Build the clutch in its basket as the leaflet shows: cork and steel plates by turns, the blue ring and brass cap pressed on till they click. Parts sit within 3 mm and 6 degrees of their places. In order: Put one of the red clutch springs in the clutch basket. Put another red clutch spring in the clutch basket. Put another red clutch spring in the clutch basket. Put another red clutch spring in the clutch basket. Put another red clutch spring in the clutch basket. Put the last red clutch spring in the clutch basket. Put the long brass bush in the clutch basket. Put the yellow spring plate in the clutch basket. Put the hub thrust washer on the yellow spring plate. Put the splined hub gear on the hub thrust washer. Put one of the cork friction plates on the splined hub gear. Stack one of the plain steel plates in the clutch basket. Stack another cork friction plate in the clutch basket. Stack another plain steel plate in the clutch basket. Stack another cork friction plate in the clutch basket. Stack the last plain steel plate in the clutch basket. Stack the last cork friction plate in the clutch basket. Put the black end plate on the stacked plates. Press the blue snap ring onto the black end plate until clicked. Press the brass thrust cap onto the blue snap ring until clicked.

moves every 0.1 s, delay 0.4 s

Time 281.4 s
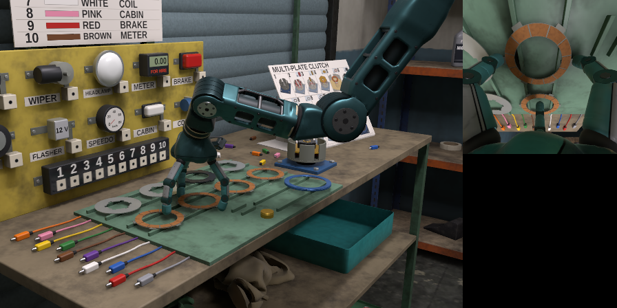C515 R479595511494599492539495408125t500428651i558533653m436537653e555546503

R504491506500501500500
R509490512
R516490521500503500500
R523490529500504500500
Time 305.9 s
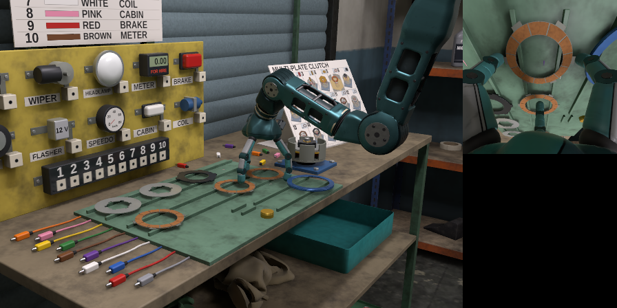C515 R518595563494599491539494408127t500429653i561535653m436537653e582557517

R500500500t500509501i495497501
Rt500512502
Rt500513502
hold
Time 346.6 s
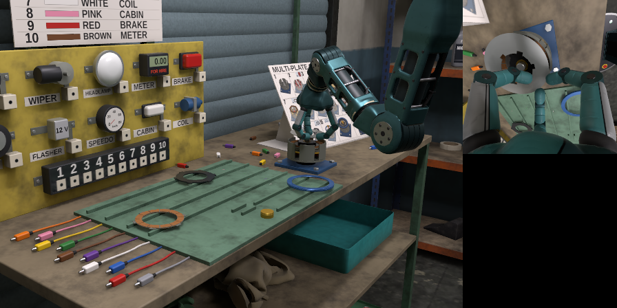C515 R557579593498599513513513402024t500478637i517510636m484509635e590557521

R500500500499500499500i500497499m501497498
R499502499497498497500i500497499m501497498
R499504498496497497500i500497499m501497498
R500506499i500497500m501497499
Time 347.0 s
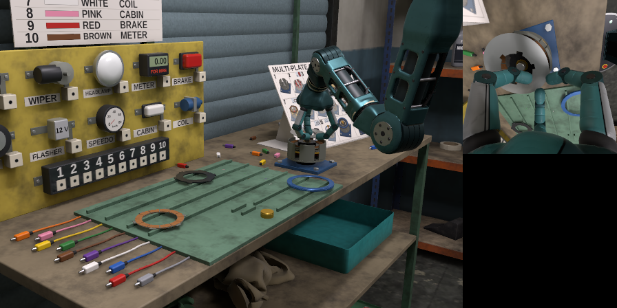C515 R557579593498599513514513402024t500478637i517510636m484509635e590557521

R500507500i500497500m501497499
R500507500i500497500m501497499
R500505499i500497500m501497499
R501503499i500497500m501497499
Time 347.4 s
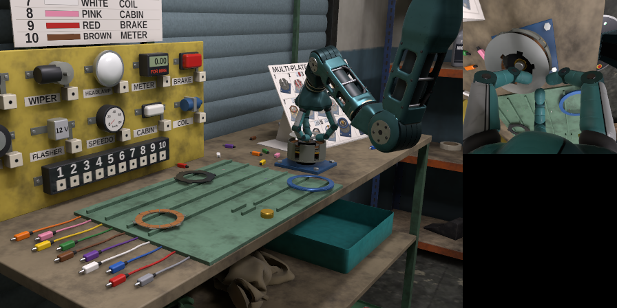C515 R556580593501600509516508402024t500478637i517510636m484509635e589557522

R500502500i500497500m501497499
Ri500497500m501497499
Ri500497499m501497498
Ri500497499m501497498
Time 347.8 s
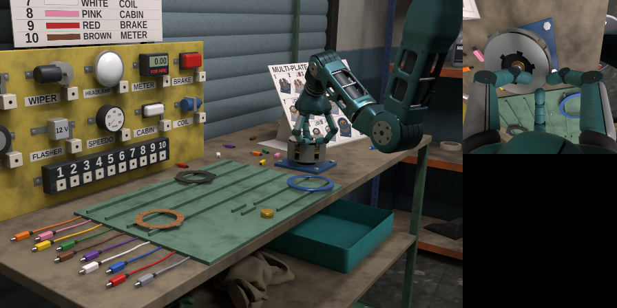C515 R556583593501600508516508402024t500478637i517510636m484509635e590557521

Ri500497499m501497498
Rt500502499i500499500m501498500
Rt500499500m500500501
Ri501501500m499501500
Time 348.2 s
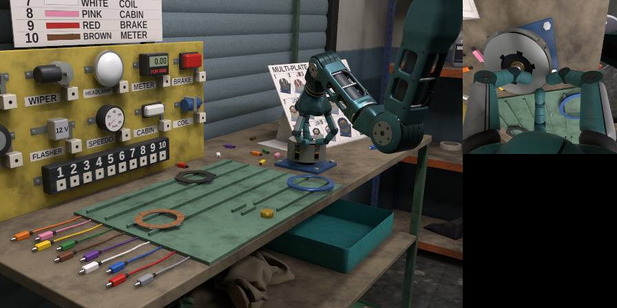C515 R556583593501600509516508402024t500478637i517510636m484509635e590557521

Rt500498500m498501500
Rt500497500i503502501m497502500
Rt500497500i503502501m497502500
Rt500491500i508505500m492505500
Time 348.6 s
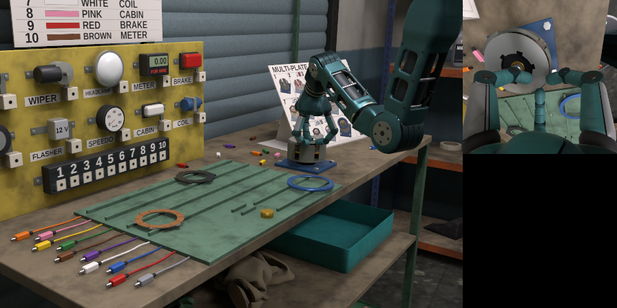C515 R556583593501600509516508402025t500477637i517510636m484509636e590557521

Rt500490501i508505500m492505501
Rt500490500
Rt500493501i502501500
hold
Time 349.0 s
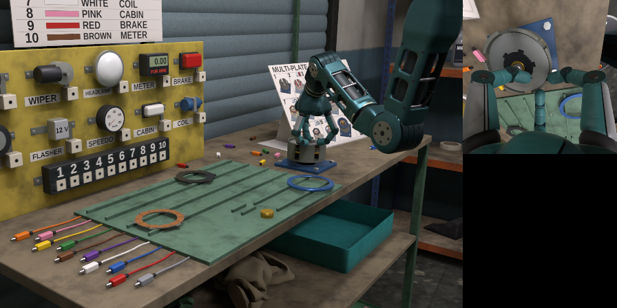C515 R556583593501600509516508402034t500473636i522512636m479512635e590557521

hold
Rt500497502
Rt500498502
R500498501
R500495501t500498503
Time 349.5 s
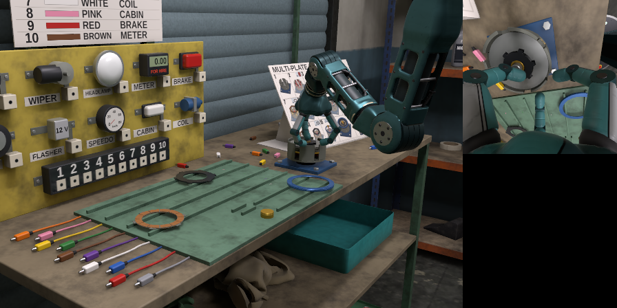C515 R556583593501600509516509402047t500466635i527516636m473515636e590557521

R500493501t500499502
R500494500t500503500
Rt500504499
R500498500
R500499500
hold
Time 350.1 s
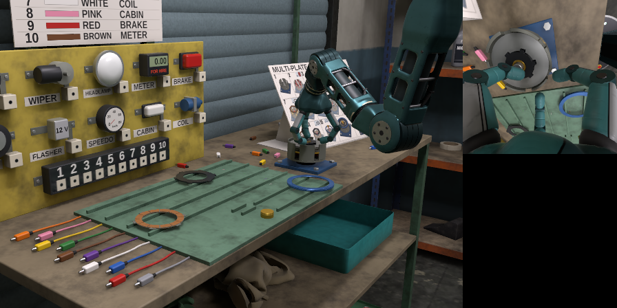C515 R556581593501600509516508402048t500465638i527516636m473515636e590557522

hold
R495493494t500496504i506503507m494503507
R489486487500499500500t500490513i510506515m489506515
R480485478499498500500t500487514i514508514m489506512
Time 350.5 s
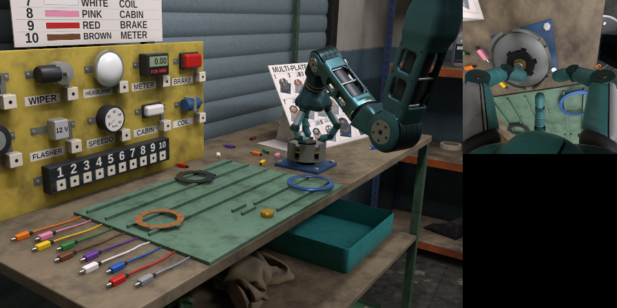C515 R556580593501600509516508402046t500468637i527516636m473515636e589557522

R474490471498497501500t500485509i515508508m486508508
R467494464498496501500t500483504i515508503m485509503
R463497459498496501500t500482501i515509501m483510502
R461500457498495501500t500480500i515509500m484509500
R462502457498495501500t500484500i513507500m487508500
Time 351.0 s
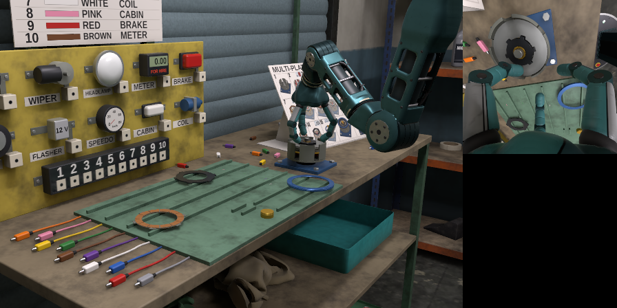C515 R551576586501600508518508402072t500456650i540523651m462522650e587557521

R462503457497495501500
R461504457497496501500
R461505457497496501500
R462506457498496501500
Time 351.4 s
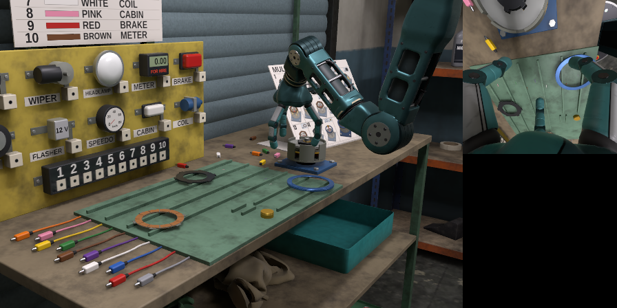C515 R536575570499600506524506403117t500433653i558533653m442533653e583557517

R462506457498496501500
R462506457497496501500
R461506457497496502500
R461506457497496502500
